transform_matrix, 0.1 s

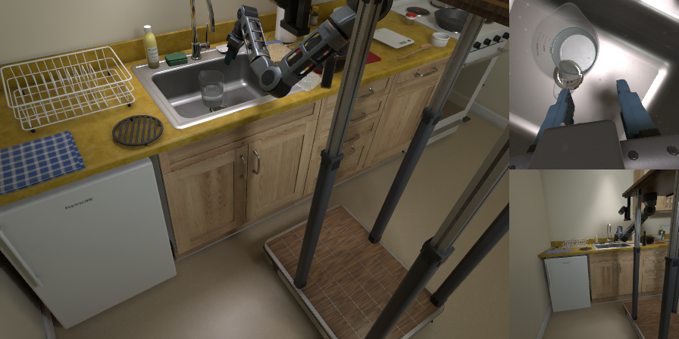R 836 216 971, 29 22 -93, 59 -80 -1, 53. Camera -497 946 1723, 60 -40 -69, -53 -85 4
matrix: 0.752 0.594 0.286 0.836 0.550 -0.805 0.224 0.216 0.363 -0.011 -0.932 0.971; gripper: 0.053

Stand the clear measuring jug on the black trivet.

matrix: 0.843 0.459 0.281 0.811 0.432 -0.888 0.155 0.240 0.321 -0.009 -0.947 0.940
